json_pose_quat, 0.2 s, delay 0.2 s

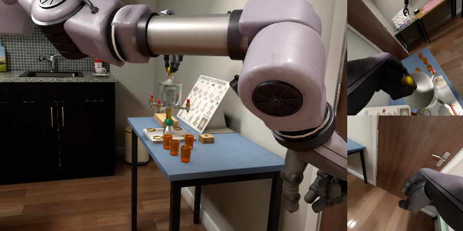R 467 -707 236, 3 26 -96, 100 2 4, 19, tips 14 30 125, 22 64 125, 5 63 125, -11 40 66, -27 38 60. L 629 400 330, 0 0 -100, -19 98 0, 26, tips 16 -24 124, 22 -66 126, 5 -65 125, -12 -42 56, -28 -40 51. Base. Camera 160 -1033 440, 32 92 -21, 95 -32 3
{"right": {"position": [0.467, -0.707, 0.236], "rotation": [0.081, -0.692, -0.709, -0.108], "gripper": 0.019, "thumb": [0.014, 0.030, 0.125], "index": [0.022, 0.064, 0.125], "middle": [0.005, 0.063, 0.125], "ring": [-0.011, 0.040, 0.066], "little": [-0.027, 0.038, 0.060]}, "left": {"position": [0.629, 0.400, 0.330], "rotation": [0.001, -0.096, 0.995, -0.001], "gripper": 0.026, "thumb": [0.016, -0.024, 0.124], "index": [0.022, -0.066, 0.126], "middle": [0.005, -0.065, 0.125], "ring": [-0.012, -0.042, 0.056], "little": [-0.028, -0.040, 0.051]}, "base": [0.000, 0.000, 0.000]}

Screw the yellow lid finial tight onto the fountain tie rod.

{"left": {"position": [0.630, 0.400, 0.329], "rotation": [0.002, -0.231, 0.973, 0.000], "gripper": 0.036, "thumb": [0.016, -0.017, 0.124], "index": [0.023, -0.073, 0.126], "middle": [0.005, -0.073, 0.125], "ring": [-0.012, -0.042, 0.058], "little": [-0.028, -0.039, 0.053]}}
